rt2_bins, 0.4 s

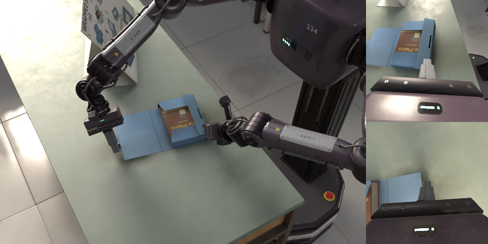R 683 -195 20, 5 58 -81, 90 -37 -21, 0. L 419 -62 47, -4 -72 -69, -93 27 -23, 0. Base. Camera 1006 610 1213, -36 -50 -79, -79 61 -2

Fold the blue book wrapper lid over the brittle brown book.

0 126 129 127 121 115 128 254 128 128 128 128 128 128 254 128 128 128
